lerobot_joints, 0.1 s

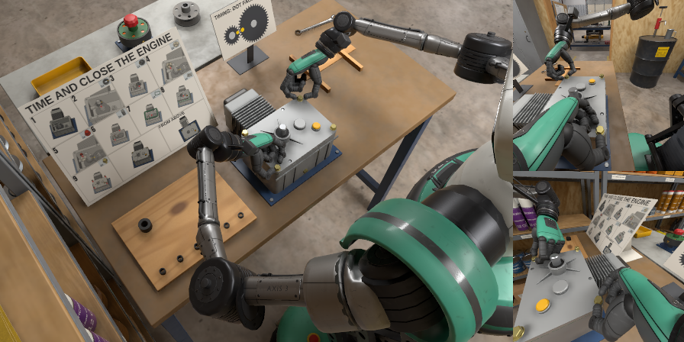R joints 55 31 -62 57 110 -66 -32, 514 -98 1001, -44 37 -82, 65 76 -1, 6, tips 17 33 107, 18 66 108, 6 44 74, -10 40 66, -21 40 59. L joints 42 39 -55 82 104 -75 -34, 392 89 1001, -53 -20 -82, -34 94 0, 9, tips 18 -30 105, 19 -65 108, 6 -44 71, -10 -40 62, -21 -40 56. Torso joints 437. Base. Camera 5 471 1926, 39 -32 -87, -63 -78 0
{"right_j1.pos": 54.9, "right_j2.pos": 30.9, "right_j3.pos": -62.1, "right_j4.pos": 57.0, "right_j5.pos": 109.9, "right_j6.pos": -65.8, "right_j7.pos": -31.6, "right_grip.pos": 7, "right_thumb_x.pos": 17.3, "right_thumb_y.pos": 33.2, "right_thumb_z.pos": 106.5, "right_index_x.pos": 17.5, "right_index_y.pos": 65.8, "right_index_z.pos": 107.9, "right_middle_x.pos": 6.2, "right_middle_y.pos": 43.5, "right_middle_z.pos": 73.8, "right_ring_x.pos": -9.7, "right_ring_y.pos": 40.0, "right_ring_z.pos": 66.0, "right_little_x.pos": -21.0, "right_little_y.pos": 39.5, "right_little_z.pos": 59.3, "left_j1.pos": 42.4, "left_j2.pos": 39.0, "left_j3.pos": -55.1, "left_j4.pos": 81.9, "left_j5.pos": 104.0, "left_j6.pos": -75.1, "left_j7.pos": -34.2, "left_grip.pos": 10, "left_thumb_x.pos": 17.7, "left_thumb_y.pos": -29.9, "left_thumb_z.pos": 105.4, "left_index_x.pos": 18.5, "left_index_y.pos": -64.5, "left_index_z.pos": 107.7, "left_middle_x.pos": 6.1, "left_middle_y.pos": -43.7, "left_middle_z.pos": 70.9, "left_ring_x.pos": -9.7, "left_ring_y.pos": -40.4, "left_ring_z.pos": 61.7, "left_little_x.pos": -20.7, "left_little_y.pos": -39.8, "left_little_z.pos": 56.4, "t1.pos": 436.6, "forward.pos": 0.0, "left.pos": 0.0, "turn_left.pos": 0.0}

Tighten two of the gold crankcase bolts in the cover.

{"right_j1.pos": 53.0, "right_j2.pos": 37.0, "right_j3.pos": -64.2, "right_j4.pos": 67.1, "right_j5.pos": 109.1, "right_j6.pos": -55.7, "right_j7.pos": -21.4, "right_grip.pos": 6, "right_thumb_x.pos": 17.3, "right_thumb_y.pos": 34.2, "right_thumb_z.pos": 106.5, "right_index_x.pos": 17.4, "right_index_y.pos": 65.7, "right_index_z.pos": 108.6, "right_middle_x.pos": 6.2, "right_middle_y.pos": 43.9, "right_middle_z.pos": 73.6, "right_ring_x.pos": -9.8, "right_ring_y.pos": 39.9, "right_ring_z.pos": 65.6, "right_little_x.pos": -20.8, "right_little_y.pos": 39.5, "right_little_z.pos": 59.3, "left_j1.pos": 42.5, "left_j2.pos": 38.8, "left_j3.pos": -55.4, "left_j4.pos": 81.5, "left_j5.pos": 104.0, "left_j6.pos": -75.5, "left_j7.pos": -33.9, "left_grip.pos": 10, "left_thumb_x.pos": 17.6, "left_thumb_y.pos": -29.9, "left_thumb_z.pos": 105.8, "left_index_x.pos": 18.6, "left_index_y.pos": -63.8, "left_index_z.pos": 107.6, "left_middle_x.pos": 6.1, "left_middle_y.pos": -43.7, "left_middle_z.pos": 71.3, "left_ring_x.pos": -9.5, "left_ring_y.pos": -40.9, "left_ring_z.pos": 62.4, "left_little_x.pos": -21.0, "left_little_y.pos": -39.5, "left_little_z.pos": 56.9, "t1.pos": 435.8, "forward.pos": 0.0, "left.pos": 0.0, "turn_left.pos": 0.0}
